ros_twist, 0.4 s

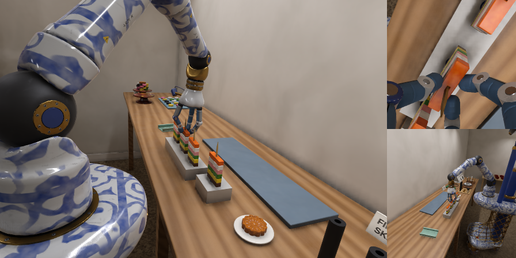R 422 363 123, -9 5 -99, 100 2 -9, 19, tips 0 -19 147, 15 9 146, -14 9 145. Base. Camera 167 -382 383, 34 89 -31, 94 -33 7

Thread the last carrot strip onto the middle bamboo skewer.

twist: {linear: {x: 0.000, y: 0.000, z: -0.002}, angular: {x: 0.00, y: 0.00, z: 0.00}}
gripper: {position: 0.072}
thumb: {thumb_x: 0.000, thumb_y: -0.072, thumb_z: 0.002}
index: {index_x: 0.065, index_y: 0.039, index_z: 0.005}
middle: {middle_x: -0.067, middle_y: 0.040, middle_z: 0.006}
cmd_vel: {linear: {x: 0.000, y: 0.000}, angular: {z: 0.000}}
